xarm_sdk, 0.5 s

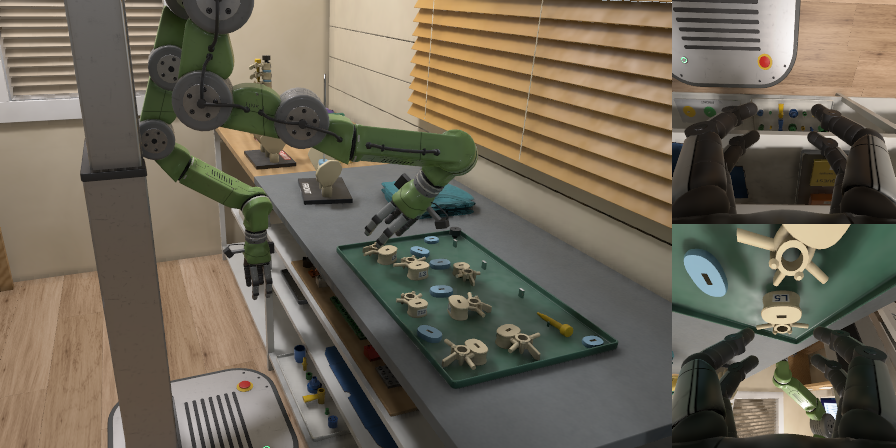R 420 -169 825, -32 49 -81, -84 -54 0, 65, tips 18 -40 147, 18 41 146, -18 40 146, -18 -40 146. L 208 189 532, 0 0 -100, 0 100 0, 59, tips 18 38 146, 18 -38 147, -18 -38 146, -18 38 147. Base. Camera -92 -1198 1320, 33 86 -39, 94 -35 2
right.set_servo_cartesian([419.7, -168.9, 825.2, 179.9, 35.9, -57.2])
right.set_gripper_position(440)
right.move_thumb(18.4, -40.4, 146.7)
right.move_index(18.4, 40.8, 146.2)
right.move_middle(-18.4, 40.5, 146.3)
right.move_ring(-18.4, -40.0, 146.3)
left.set_servo_cartesian([207.7, 188.9, 532.2, 180.0, -0.1, 179.9])
left.set_gripper_position(399)
left.move_thumb(18.4, 37.6, 146.4)
left.move_index(18.4, -37.6, 146.5)
left.move_middle(-18.4, -37.6, 146.5)
left.move_ring(-18.4, 37.6, 146.5)
base.move(0.0, 0.0, 0.0)

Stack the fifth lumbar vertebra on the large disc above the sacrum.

right.set_servo_cartesian([419.8, -165.2, 791.0, 179.9, 35.9, -57.2])
right.set_gripper_position(325)
right.move_thumb(18.4, -30.3, 146.7)
right.move_index(18.4, 30.2, 146.2)
right.move_middle(-18.4, 30.4, 146.3)
right.move_ring(-18.4, -29.9, 146.3)
left.set_servo_cartesian([207.7, 188.8, 532.2, 180.0, -0.1, 179.9])
left.set_gripper_position(401)
left.move_thumb(18.4, 37.8, 146.4)
left.move_index(18.4, -38.1, 146.6)
left.move_middle(-18.4, -38.1, 146.6)
left.move_ring(-18.4, 38.1, 146.6)
base.move(0.0, 0.1, 0.0)
